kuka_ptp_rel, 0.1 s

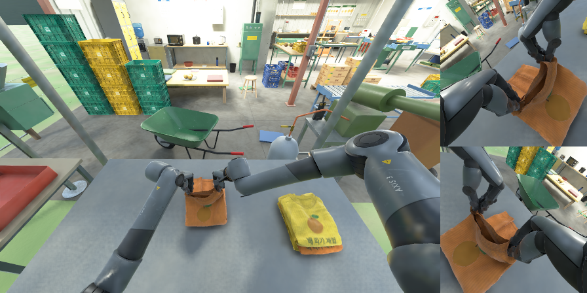R joints 80 44 -111 105 42 -32 85, 521 8 142, -21 8 -97, 88 45 -15, 0, tips 16 39 124, 24 52 125, 6 51 126, -13 47 121. L joints 5 14 -17 109 24 -81 6, 511 145 141, -21 -10 -97, -92 37 16, 0, tips 16 -39 124, 24 -50 125, 6 -50 126, -13 -48 121. Torso joints 799. Base. Head 0 42. Camera 133 0 761, 74 0 -67, 0 -100 0

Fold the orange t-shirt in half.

R: PTP_REL {A1 0.75, A2 -1.65, A3 -0.82, A4 -3.14, A5 4.00, A6 2.09, A7 -3.10}
L: PTP_REL {A1 2.08, A2 -0.07, A3 0.13, A4 -3.16, A5 0.79, A6 0.62, A7 -0.56}
